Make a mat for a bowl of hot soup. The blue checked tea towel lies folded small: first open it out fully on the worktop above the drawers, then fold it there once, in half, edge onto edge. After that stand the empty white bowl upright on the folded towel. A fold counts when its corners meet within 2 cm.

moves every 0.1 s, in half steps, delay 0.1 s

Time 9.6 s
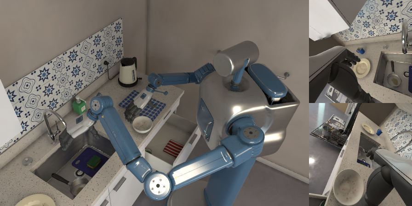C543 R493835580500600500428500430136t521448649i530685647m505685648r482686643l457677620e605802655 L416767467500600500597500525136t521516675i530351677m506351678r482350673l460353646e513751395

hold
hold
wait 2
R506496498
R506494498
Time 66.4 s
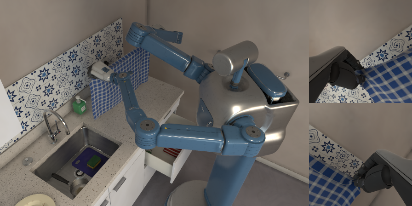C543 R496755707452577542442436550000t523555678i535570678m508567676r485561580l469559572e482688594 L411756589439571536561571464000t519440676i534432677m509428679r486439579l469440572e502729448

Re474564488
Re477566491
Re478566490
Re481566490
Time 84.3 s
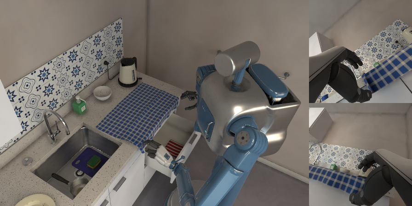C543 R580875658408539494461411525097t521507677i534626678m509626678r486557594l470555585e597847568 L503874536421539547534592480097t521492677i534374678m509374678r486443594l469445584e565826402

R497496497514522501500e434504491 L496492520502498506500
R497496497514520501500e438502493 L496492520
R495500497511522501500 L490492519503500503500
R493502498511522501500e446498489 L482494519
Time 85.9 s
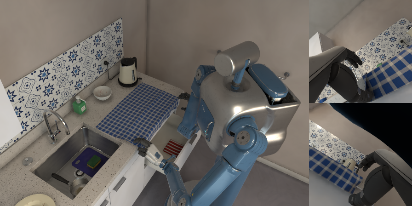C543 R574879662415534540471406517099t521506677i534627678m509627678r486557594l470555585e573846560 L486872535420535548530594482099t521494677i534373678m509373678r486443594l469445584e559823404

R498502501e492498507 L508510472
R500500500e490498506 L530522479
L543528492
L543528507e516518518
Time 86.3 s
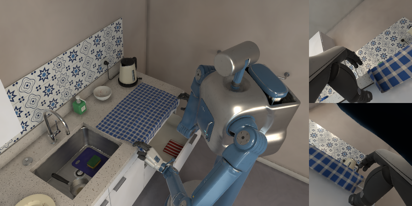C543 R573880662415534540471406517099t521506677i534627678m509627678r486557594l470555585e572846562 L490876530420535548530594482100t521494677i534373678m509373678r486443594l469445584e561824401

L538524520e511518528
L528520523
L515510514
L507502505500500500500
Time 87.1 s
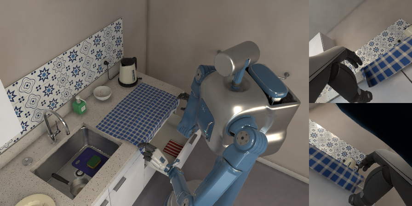C543 R573880662415534540470406517099t521506677i534627678m509627678r486557594l470555585e572846562 L496881534419535548530594483100t521494677i534373678m509373678r486443594l469445584e564827406

hold
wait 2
R502498499
R495498497t500498500i500502500m500503500 L500496506t500502500i500498500m500498500
R483500496t500499500m500502500 L496496514501500502500t500501500i500499500m500499500
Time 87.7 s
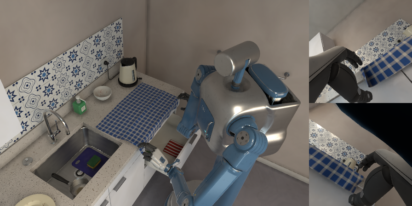C543 R573880662415534540470406517100t521506677i534627678m509627678r486557594l470555585e571846561 L496881534419535548530594482100t521494677i534373678m509373678r486443594l469445584e564827407

R473502499501502502500t500496500i500504500m500504500 L488496523t500504500i500496500m500496500
R466502506 L480496528
R461500516500500500500t500498500 L470496529
R459498523 L466498524
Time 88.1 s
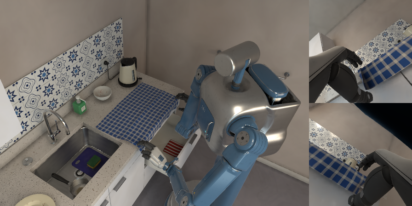C543 R566880663415534541471406517107t521502677i534631678m509631678r486557594l470555585e567845561 L492880540419534548529594483107t521498677i534369678m509369678r486443594l469445584e562828412

R463496521e487498503 L466496522
R470496518e492498499 L470496518
R479496513 L478496511
R487496509 L485496507
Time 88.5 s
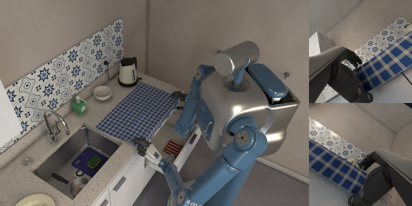C543 R558880668415534540471406517107t521502677i534631678m509631678r486557594l470555585e565845562 L484880544419534548529594483108t521498677i534369678m509369678r486443594l469445584e559827417

R493492504 L493492504
R500488500 L501488502
R502488499 L502488499
R502488499 L503488497
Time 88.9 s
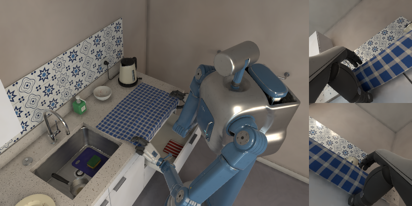C543 R556879669415534541471406517107t521502677i534631678m509631678r486557594l470555585e564845562 L483879545419534548530594483108t521498677i534369678m509369678r486443594l469445584e558827417

R506492498 L505492496
R512494495 L508494493
R515496493 L512496492
R515494493 L513494491
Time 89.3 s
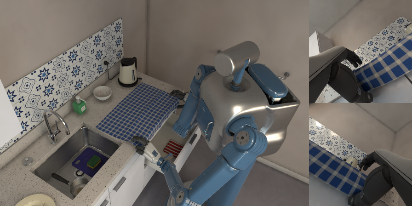C543 R557878669415534541471406517107t521502677i534631678m509631678r486557594l470555585e564845561 L483877545419534548530594483108t521498677i534369678m509369678r486443594l469445584e558827416

R516492491 L513494491e495496491
R516492491 L515492490
R519492491e495498504 L516490491
R519490491e489496509 L518488490
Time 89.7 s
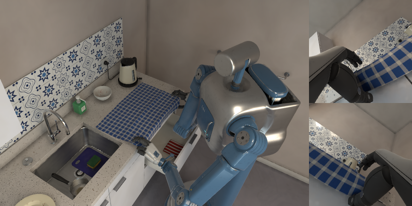C543 R560877667415534541471406517107t521502677i534631678m509631678r486557594l470555585e565845561 L486876543419534548530594483108t521498677i534369678m509369678r486443594l469445584e558826413

R519488491e494498505 L516488488
R519486491t500502500i500499500m500499500 L516488488t500499500i500503500m500502500
R519486491i500501500 L515488490t500496500
R519490491t500512501i500495501m500494500r500500498l500500498 L516490488t500483501i499509501m500508500r500500497l501499498
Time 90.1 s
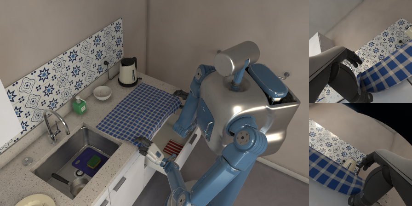C543 R565874665415534541471406517106t521503677i534631678m509631678r486557594l470555585e565845561 L490874541419534548530594483105t521497677i534371678m509370678r486443594l469445584e560826410

R519490491t500501500i500499500m500499500r500500501l501500500 L516490488t500498500i500503500m500502500r499500500l501500500
R519488491t500503500i500497500m500497500r500500501 L515490490t500499500i500503500m500504500
R518488493t500501499i500499499m500496499r500500501l500500501 L513488491t500498500i500502500m500503500r500500501l500500501
R516488494i500496500m500495500 L513488491t501481499i500509500m500510499r500499496l500499497
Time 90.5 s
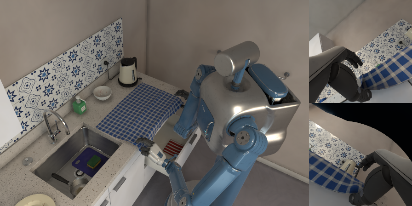C543 R568872664415534541471406517099t521507677i534628679m509627678r486557594l470555584e566845560 L492872539419534548530594483095t521492677i533375678m509375678r485443594l470445584e561825407

R515486493t500504500i500497500m500495500 L513488491t500500499i500502500m500502500r501500500l500500501
R513486494t500504500i500496500m500495500 L511488491t500503500i500503500m500502501r500500501
R512488495t500505500i500496500m500495500 L509488492t499500500i500501500m500501501
R510488496t500504500i500495500m500495500 L509488495t500498500i500502500m500502500
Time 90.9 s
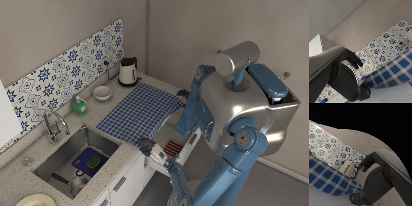C543 R570870663415534541471406517088t521512677i533624678m509620678r486557594l470555585e567845559 L494870537419534548530594483086t521487677i533380678m509380678r486443593l470445585e562825404

R510490496t500504500i500496500m500496500 L507492496t500496500i500504500m500504500
R507492496t500504500i500496500m500495500 L506494495t500491499i500506500m500507499r500500498l501500498
R507496496t500504500i500496500m500496500 L506498495t500499500i500501500m500501500r500501500l501500500
R506500498t500504500i500496500m500495500 L505502496t500498500i500502500m500502500
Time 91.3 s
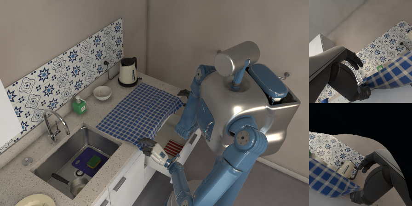C543 R572869662415534541471406517077t521517676i533618678m509615678r486557594l470555585e568845559 L496869536419534548530594483072t521479676i533386678m509386678r486443593l470445584e562825403

R504502499t500504500i500495500m500496500 L503504497t500499500i500504500m500504500r500500501
R503504497t500504500i500495500 L504502499t501488499i500507499m500507499r500499499l500500499
Ri500495500 Lt500499500i500501500m500501500r500499500l500499500
Rt500511499i500495499m500494499r500500498l501500499 Lt500499500i500501500m500501500l500499500
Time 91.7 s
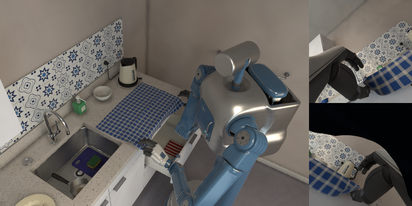C543 R572870662415534541471406517068t521522676i533612678m509610678r486557594l470555585e568845559 L496870536419534548530594483061t522473676i533391678m509390677r486443593l470445584e562825403

Rt500499500i500499500m501500500r500501500l501500500 Lt499505500r500500501l500500501
Rt500498500m500501500r500500501 Lt500502500
Ri500501500r500500501
hold
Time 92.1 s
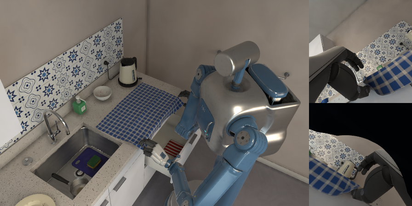C543 R572870662415534541471406517065t521523676i533610678m509609678r486557594l470555584e568845559 L496870536419534548530594483065t521477676i533390678m509390678r486443594l470444585e562825403

hold
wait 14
R500500494509500495500t500502500i500499500m500499500 L505502503488500508500t500499500i500502500m500501500
R498504489516500491500t500505500i500496500m500495500 L509506508476500515500t500495500i500505500m500504500
R498506486519500489500t500505500 L512506511472500516500m500504500
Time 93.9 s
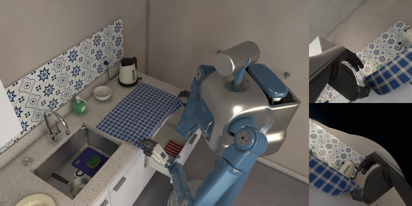C543 R572870661416534543467406512063t521524676i533609678m509608678r486557594l470555585e569845558 L496871537417534545525594475063t521476676i533392678m509391678r486443594l470444585e562825403

R498506489521500487500t500504500i500496500m500495500e495500497 L512508511472502516500t500496500i500505500m500504500
R498506489521500487500t500504500i500496500m500495500e494500500 L511508509472502516500t500496500i500505500m500504500
R498506489519500489500i500496500e496500498 L509508508472500516500i500505500m500504500
R500508487519498489500t500503500i500496500m500495500e500500497 L509508508472500516500t500497500i500505500m500504500
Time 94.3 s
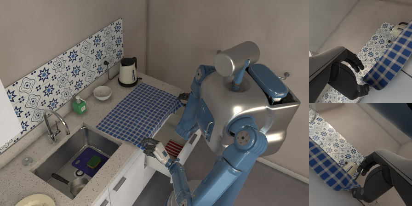C543 R571872659420535549459409498051t522529676i533603678m509601678r486557594l470555585e568845557 L498873539413532538513588455051t522471676i533399678m509397678r486443594l470444585e561825404

R501508489519498489500t500503500i500496500m500495500e500500497 L510508505472502516500t500497500i500505500m500504500
R499508490519500489500t500504500i500496500e502500496 L508510503472502516500t500496500i500505500m500504500
R499506490518500490500t500504500i500496500m500495500e500498497 L508510503476502515500t500496500i500505500m500504500
R502506493510498494500t500504500i500496500m500496500 L506506500485500510500t500496500i500505500m500504500
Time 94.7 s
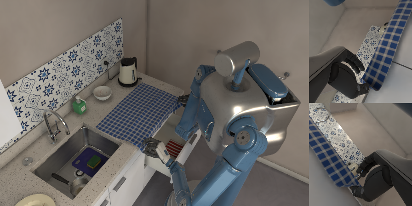C543 R571874657423534554451415484041t522534676i533598678m509595678r486557594l470555585e568845556 L499875540409527532502578437041t522466676i533406678m509402678r486443594l470444585e560824404

R504504499t500504500i500496500m500495500 L502504496t500496500i500505500m500504500
R507504502t500504500i500496500m500495500 L502502496t499496500i500505500m500504500
R506502500500500500500t500504500i500496500m500495500 L503502495t499496500i500505500m500504500
R506502500t499504500i500496500m500495500 L503502495t500496500i500505500m500504500
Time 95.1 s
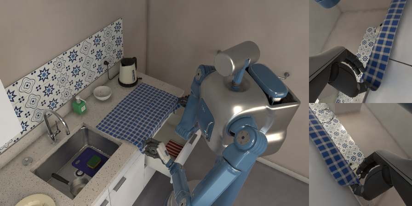C543 R571875657423534554450415483032t522538677i533593678m509590678r486557594l470555585e569845557 L499876539409527531501577436032t521462677i533411678m509407678r486443594l470444585e560824404

R504504499t499504500i500496500m500495500 L502504493t500496500i500505500m500504500
R506504500t500504500i500496500m500495500 L500502494t500495500i500505500m500504500
R506504500t500504500i500496500m500495500 L502502496t500495500i500505500m500504500
R506504500t500504500i500496500m500495500 L503502495t500495500i500505500m500504500
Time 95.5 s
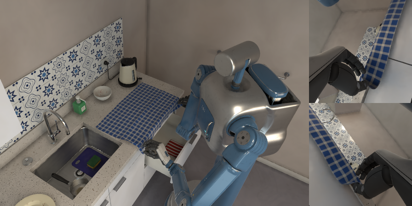C543 R572877658423534554450415483020t521543677i533588678m509583678r486557594l470555585e570845557 L499877538409527531501577436019t521456677i533418678m509413678r486443594l470444585e560824404

R507504499t500504500i500496500m500495500 L503504495t500496500i500505500m500504500
R507502499t500504500i500496500m500495500 L503504495t500496500i500506500m500504500e493496501
R506502500t500505500i500496500m500495500 L503504495t500495500i500506500m500504500e493496501
R503502500t500505500i500495500m500495500 L500502494t500495500m500504500
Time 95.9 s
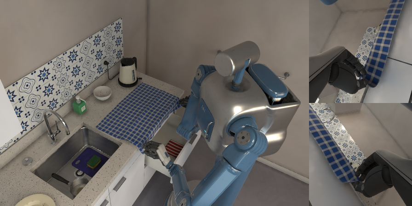C543 R573878658423534554450415483009t522549677i533583678m509576678r486557594l470555585e571846557 L499879537409527531501577436008t522450677i533425679m509418678r486443594l470444585e559823404

Rt500505500i500495500m500495500 L500502494t500495500m500504500
R503500497t500505500i500495500m500495500 Lt500495500m500504500
Rt500505500i500495500m500495500 L503500497t500495500m500505500
Rt500505500i500495500 Lt500495500m500505500
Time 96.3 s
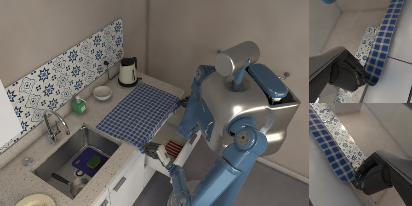C543 R573878658423534554450415483000t522553677i534578678m509572678r486557594l470555585e571846557 L499879537409527531501577436000t522445677i533426678m509422678r486443594l470444585e559823404

Rt500506500i500495500 Lt500495500m500505500
Rt500507499i500494499 Lt501488496i499506498m500505498r500500498l501500498
Rt500504499 Lt503471488i496515494m499512493r500500496l501500496
Rt502524492i497489496m499488494r500500498l500501498 Lt504467484i496517492m498514491r500500496l501499496
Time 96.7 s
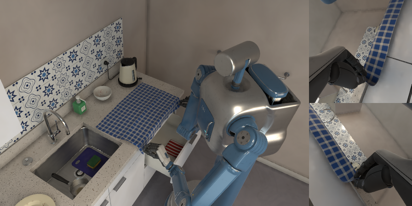C543 R573878658423534554450415483000t521554678i534574678m509572679r486557594l470555585e571846557 L499879537409527531501577436000t522439676i533427678m509427677r486443592l470444583e559824404

Rt505543480i494481491m498479487r500500496l500500496 Lt503476489i497513494m499510494r500500496l501499496
Rt508557469i492474487m496472482r500500496l501500496 Lt502485493i498508496m500506497r500500496l501499496
Rr500500496l501501496 Lt500493497i498504498m501502499r500500496
Rr500500496l501501496 Lt499500500i499500500m500498501r500499496l500499497
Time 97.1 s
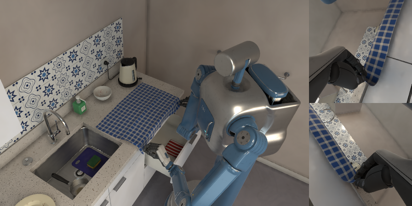C543 R573878658423534554450415483000t520558677i533569677m509570678r486557590l470556580e571846557 L499879537409527531501577436000t522439675i534427677m509428676r486443587l470443578e559824404

Rm497474483r500500496 Lt499502500i500500501m499497501r500499496l500499497
Rr500501496l500501497 Lm499498501l500499497
Rr500501496l500501497 Li500501500m500499501r499498498l500500499
Rr499501496l500501497 Li500501499r499499501l500500501
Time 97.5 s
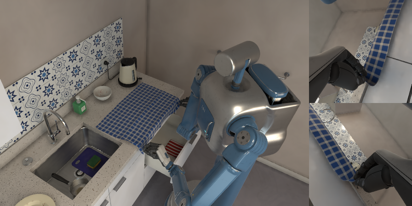C543 R573878658423534554450415483000t521559676i534569677m508571678r486558584l470557576e571846557 L499879537409527531501577436000t521441675i534427679m508425677r486442583l470442575e559824404

Rr499501496l500501497 Lt503479492i497510495m500510495r499499502l500501502
Lt506460481i495519491m499519490r500500501l501500501
Rt508551471r500502498l500501498 Lt506457477i494521490m498520488r500499497l500499497
Rl500501499 Lt505466482i495516492m498516491l501499497
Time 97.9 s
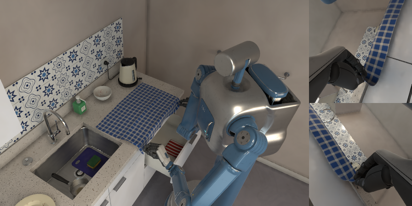C543 R573878658423534554450415483000t521559676i534569677m508570678r486559580l469559573e571846557 L499879537409527531501577436000t522436674i535428677m511427677r486441583l469442575e559824404

Rr500502499 Lt503475487i495512494m497512493r500499496l500499497
Rr499502499 Lt503483491i497509496m498508496r500499496l500499497
Lt503490495i498507498m502502499r500499497
L507502496497500508500t501500498i499500499m501497500r500501502l501501501
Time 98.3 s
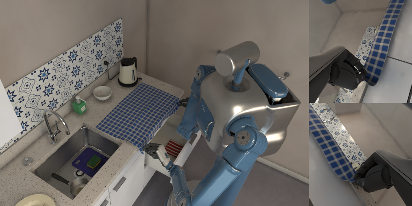C543 R573878658423534554450415483000t521559676i534569677m508570678r485561580l469559572e571846557 L499879537409527531501577436000t522433672i536427678m506429676r486440579l469441572e559824404

L513508494490498516500t500518502i501486502m501484503r500502509l501503508
L518514490488496523500t499530503i502478502m499476504l501503507
L519516489485494529500t499530504i503480502m499477504r500501505l500502509
L522518486485494532500t499517502i499488500m501488501r500500503
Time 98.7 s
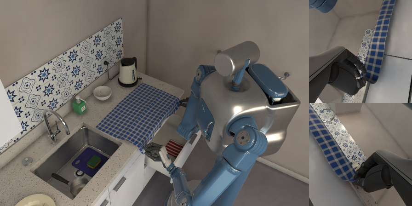C543 R573878658423534554450415483000t521559676i534569677m508570678r485561580l469559572e571846557 L502881535405515527491571430031t521459675i537408680m505407679r486442587l469444580e562826406

L521518487485496532500t500505501i498496499m502497499r499500503l501501505
L515518490484496530500t500500501l501500502e520518517
L510520494484494530500t500498501i499501500m501501500r500500503e531524521
L507524499484494530500i499501500m501501500r500500503e525524532
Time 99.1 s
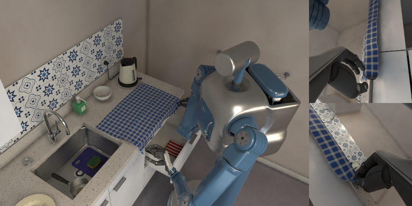C543 R573878658423534554450415483000t521559676i534569677m508570678r485561580l469559572e571846557 L505885533403495523479558422039t521464676i535404679m507404678r486442591l470445584e566830410

L504526505484494530500
R503498500 L498526507484494530500r500501502
L498528507485496529500
L497524505485496526500t500499500i499501499
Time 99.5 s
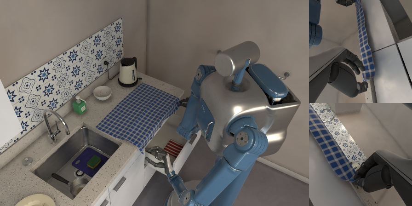C543 R573878658423535554450415483000t521559676i534569677m508570678r485561580l469559572e571846557 L505890534405475521470543415037t521463676i534405679m508405678r486443594l470445584e568833420

L494518505487494522500t501499500m501501499
L485506505493496514500
L478496506497498505500
L473488505
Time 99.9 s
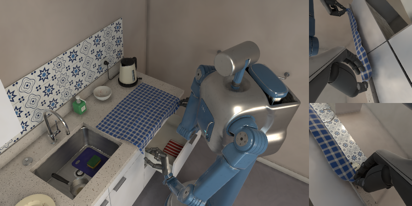C543 R573878658423534554450415483000t521559676i534569677m508570678r485561580l469559572e571846557 L501891536409465520467534412035t521462676i534406678m509406678r486443594l470445584e568834427

L473488505
L473488505
L474488504
L479488503
